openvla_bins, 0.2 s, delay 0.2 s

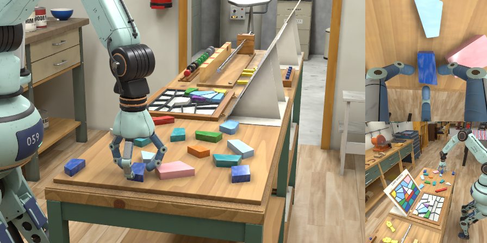R -108 114 1280, 0 95 30, 76 19 -61, 51, tips 0 -34 134, 29 17 134, -29 17 135. Base. Camera 519, 0 -95 -30

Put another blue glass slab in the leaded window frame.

128 128 128 128 128 128 92 128 128 128 128 128 128 128 128 128 128 128 128
